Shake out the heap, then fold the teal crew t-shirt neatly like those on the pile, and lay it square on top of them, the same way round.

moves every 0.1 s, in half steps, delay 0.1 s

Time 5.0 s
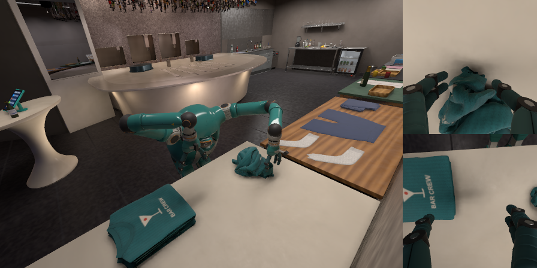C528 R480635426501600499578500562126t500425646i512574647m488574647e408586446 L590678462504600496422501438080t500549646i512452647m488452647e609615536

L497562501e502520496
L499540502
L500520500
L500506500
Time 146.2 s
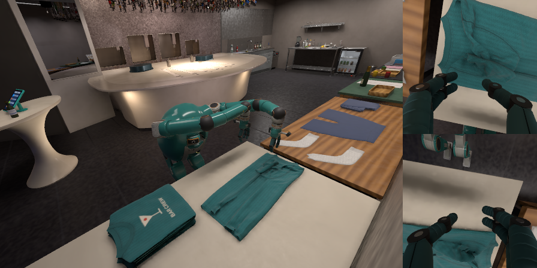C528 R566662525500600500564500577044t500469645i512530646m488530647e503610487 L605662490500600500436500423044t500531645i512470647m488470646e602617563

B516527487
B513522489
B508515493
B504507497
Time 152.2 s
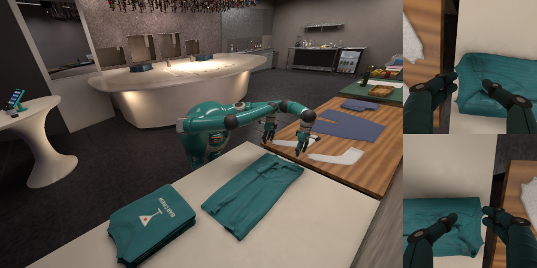C528 R601663515500600500573500568044t500469645i512530646m488530647e533611485 L636662476500600500427500431044t500531645i512470647m488470646e639618550

R522534501497510503500 L521536498498498504500
R526544501497512503500 L525544498497498503500
R522550499497514503500 L522548499497498503500
R518552499497514503500 L518550499497498503500
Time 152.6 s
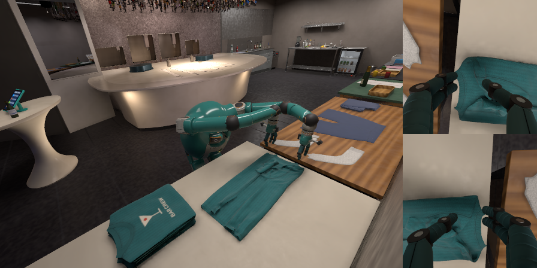C528 R606671515498600499578502563044t500469645i512530646m488530647e537616491 L640671475498600498428497431044t500531645i512470647m488470646e640622551

R511552500497510503500 L512552499
R506554501497506501500 L506554501499500502500
R503554499 L500556500499500502500
R500552500500502500500 L500552500
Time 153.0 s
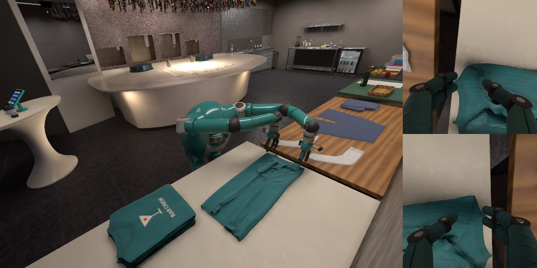C528 R608682515496600497582505557044t500469645i512530646m488530647e539623494 L642682475496600497429495430044t500531645i512470647m488470646e641627552

R500542500e500516500 L500542500
R500528500 L500528500
R500512500 L500514500
hold
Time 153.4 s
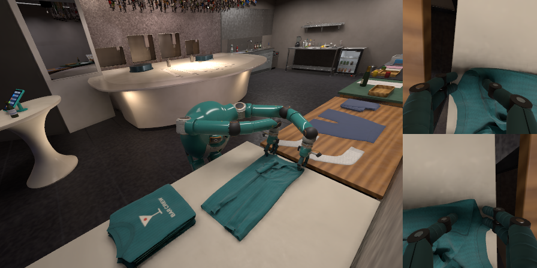C528 R608690515496600497582505557044t500469645i512530646m488530647e539626494 L642690475496600497429495430044t500531645i512470647m488470646e641630552

Lt500501500
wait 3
Rt500501500i500499500m500498500 Lt500499501i500502500m500501500
Rt500505500i500495500m500495500 Lt500496500i500505500m500505500
Lt500496500
Rt500505500i500495500m500495500 Lt500495500i500505500m500505500
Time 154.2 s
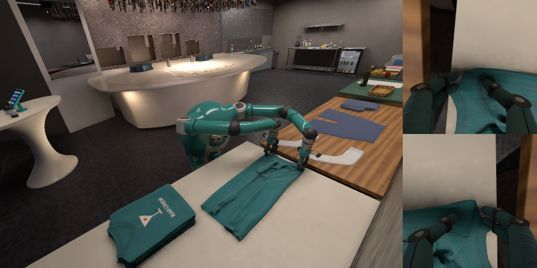C528 R608690515496600497582505557037t500472645i512527646m488526647e539626494 L642690475496600497429495430038t500528645i512474647m488473646e641630552

Rt500505500i500495500m500495500 Lt500495500i500505500m500505500
Rt500505500i500496500m500495500 Lt500495500i500505500m500505500
Rt500505500i500495500m500495500 Lt500495500i500505500m500505500
Rt500505500i500496500m500495500 Lt500495500i500505500m500505500
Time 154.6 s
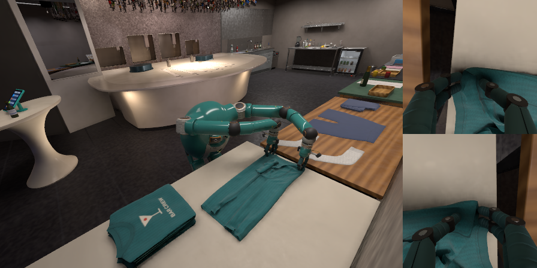C528 R608690515496600497582505557028t500477645i512522646m488521647e539626494 L642690475496600497429495430028t500524646i512479647m488478646e641630552

Rt500505500i500495500m500495500 Lt500495500i500505500m500505500
Rt500505500i500495500m500495500 Lt500495500i500505500m500505500
Rt500505500i500495500m500495500 Lt500494500i500505500m500505500
Rt500506500i500495500m500495500 Lt500494500i500506500m500505500
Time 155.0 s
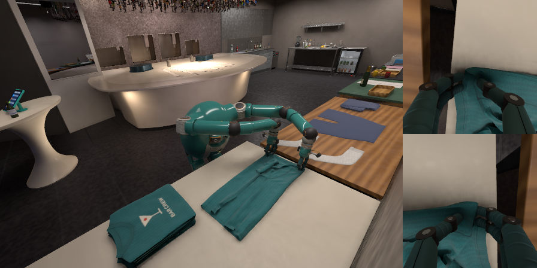C528 R608690515496600497582505557018t500481646i512516646m488516647e539626494 L642690475496600497429495430020t500520646i512483647m488483647e641630552

Rt500506500i500495500m500494500 Lt500494500i500506500m500506500
Rt500506499i500495500m500494499 Lt500493500i500506500m500506500
Rt500507499i500495500m500494499 Lt500493499i500507499m500506499
Rt500507499i500495500m500494499 Lt500493499i500507499m500506500
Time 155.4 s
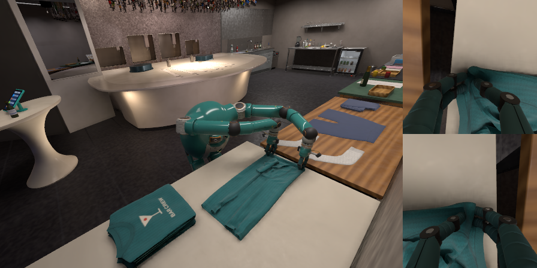C528 R608690515496600497582505557008t500486646i512511647m488511647e539626494 L642690475496600497429495430009t500514646i512489647m488489647e641630552

Ri500495500m500495500 Lt500493499i500507499m500506500
Rt500501500i500495500m500495500 Lt500494500i500506500m500506500
Ri500494500m500494500 Lt500499499i500506499m500507499
Rt500501499i500493499m500493499 Li500507499m500507499
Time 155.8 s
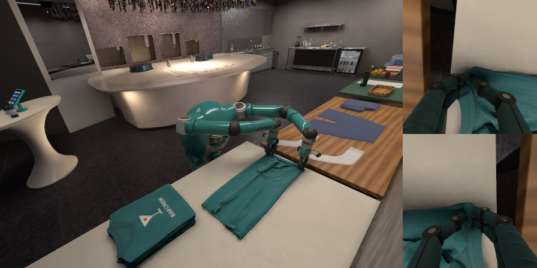C528 R608690515496600497582505557004t500487647i512507648m488508648e539626494 L642690475496600497429495430002t500512647i512493648m488493648e641630552

R500504500i500493499m500493499 Lt500489496i500508497m500507497
Rt500510496i500493497m500493497 Lt500478490i500514492m500514492
Rt500521491i500487493m500486493 Lt500470483i500521488m500520488
Rt500530484i500480488m500479488 Lt500470482i500522487m500521488
Rt500530483i500479488m500479488 L500504500t500471483
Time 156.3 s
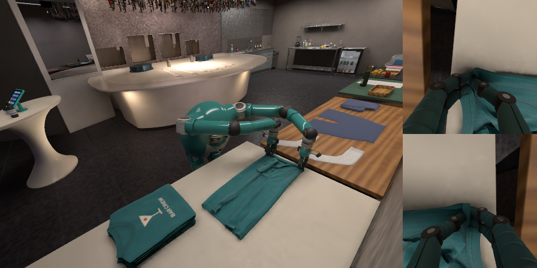C528 R608690515496600497582505557000t500488646i512503647m488504647e539626494 L642690475496600497429495430000t500510646i512495647m488496646e641630552

Lm500520489
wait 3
R497496497 L497494497
R493484495501498498500 L494484493501500498500
R491472492503496497500 L491472490
R490466489503496497500 L488464488502502496500
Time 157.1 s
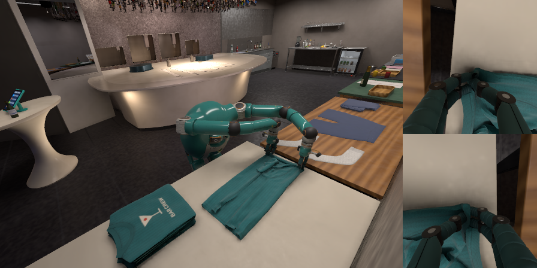C528 R607687514497600497582504557000t500488646i512504647m488504647e538624491 L641688474497600497429496430000t500509646i512495647m488496646e641628551

R487464490503494499500 L488462488503502497500
R487462490503494499500 L490462489
R488460488503496499500 L488462488501500498500
R488462488501496498500 L487464490502502496500
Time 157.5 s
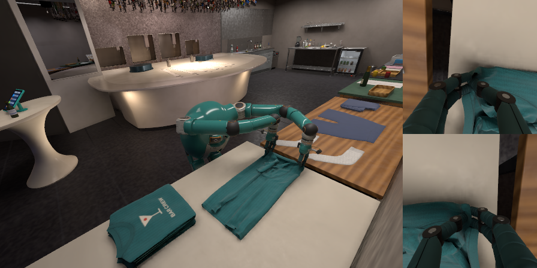C528 R604679512499600499579502561000t500489645i512504647m488504647e535620485 L639679472498600499428498431000t500509646i512495647m488496646e639625547

R491470492501496498500 L491470492
R493480495 L494480493503500499500
L497490497
hold
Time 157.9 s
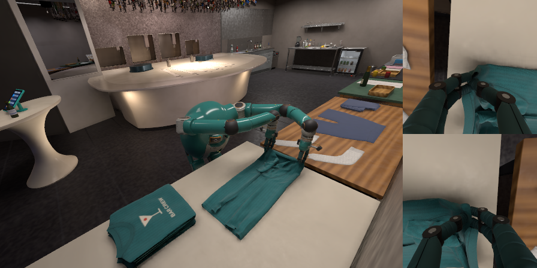C528 R603673510500600500578500562000t500489645i512504647m488504647e533617483 L637674470500600500427500431000t500509646i512495647m488496646e638623545

R500500500
hold
hold
R500490500501498498500 L500490500501500498500
R500478500503496497500 L500476500
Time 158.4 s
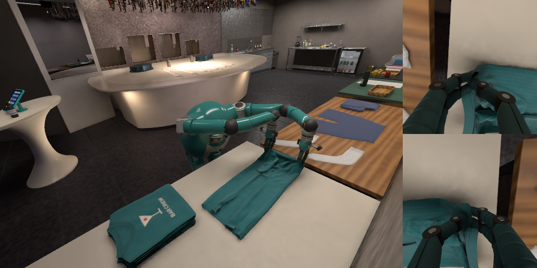C528 R603673510500600500578500563000t500489645i512504647m488504647e533617483 L637673470500600500428501431000t500509646i512495647m488496646e638623545

R498464499503496497500e491476492 L498464499502502496500
R496456498504496495500 L498456499504502495500
R495450496502494495500 L499452497504502495500
R495454496504494495500 L499454497504502495500
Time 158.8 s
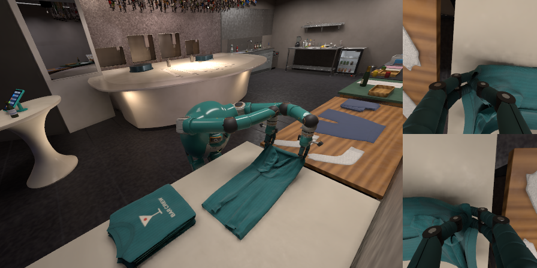C528 R602664510504600502575496565000t500489645i512504647m488504647e531612480 L637664470503600503427504432000t500509646i512495647m488496646e636618542

R493452495504496495500 L496452498505500493500
R493452495503496493500 L495452498506500492500
R491454492505498489500 L492454492504500491500e481460483
R486456487507500490500e472478470 L490456489505500489500e478454481
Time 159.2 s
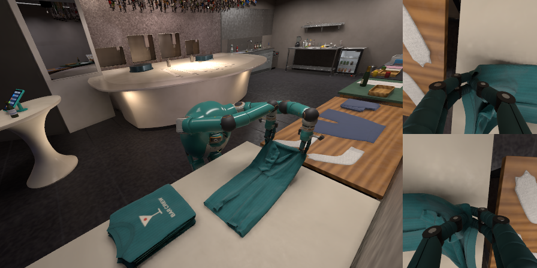C528 R601653509509599506573489567000t500489645i512504647m488505647e527608476 L636654469509599506427511433000t500509646i512495647m488496646e633612539

R483456484507500490500 L484454486506500487500e473456477
R482458486505500489500 L483458484505500489500e471460476
R486470487504500491500 L486468487504500491500e476470481
R491480492502500495500 L491478492e482478486
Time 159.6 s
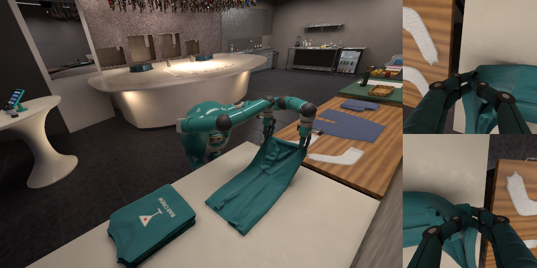C528 R597645505517598509572481567000t500489645i512504647m488505647e521604470 L633645467517598509428519433000t500509646i512495647m488496646e627604534

R495490496 L495490496502500496500
hold
hold
hold
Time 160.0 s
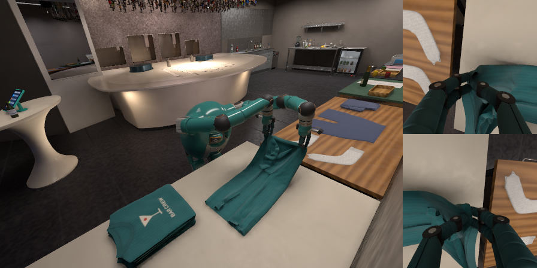C528 R597644505518598510572480567000t500489645i512504647m488505647e520603469 L632644466519598510428520433000t500509646i512495647m488496646e626602533

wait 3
R500500500501500498500
B500499500
B501497500
B502494500
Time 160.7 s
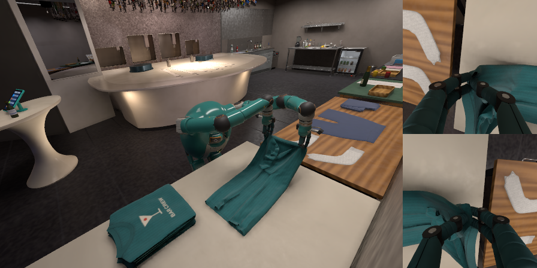C528 R596644505519598510572480567000t500489645i512504647m488505647e519604468 L632644466518598510428520433000t500509646i512495647m488496646e626602533

B503490500
B503486500
L499498497 B504483500
B505481500
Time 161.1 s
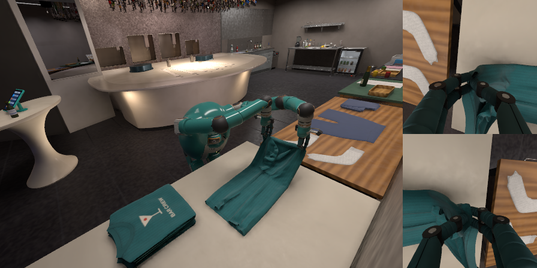C528 R592644501518598510572480567000t500489645i512504647m488505647e515604464 L628644462518598510428520433000t500509646i512495647m488496646e621602529

B506478500
B506475500
B507473500
B507471500
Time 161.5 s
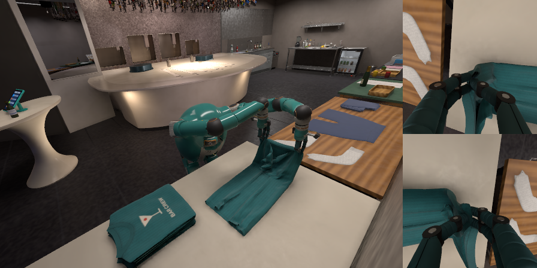C528 R584644493518598510572480567000t500489645i512504647m488505647e507604457 L620643454518598510428520433000t500509646i512495647m488496646e614602521

B508468500
B509466500
B509465500
B509464500
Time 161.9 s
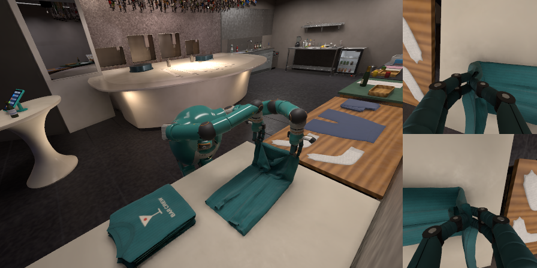C528 R573644482518598510572480567000t500489645i512504647m488505647e496604446 L609643444518598510428520433000t500509646i512495647m488496646e603602511

B509463500
B510462501
B510461501
B510460500
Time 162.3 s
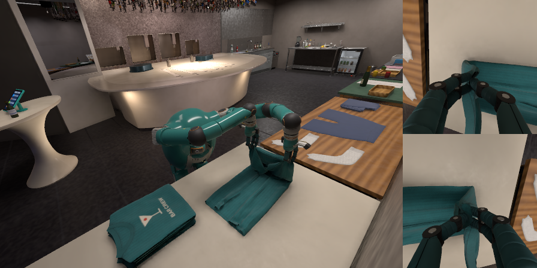C528 R561644471518598510572480567000t500489645i512504647m488505647e484604435 L597643432518598510429520433000t500509646i512495647m488496646e590602499

B510460500
B510461500
B510462500
B510463500
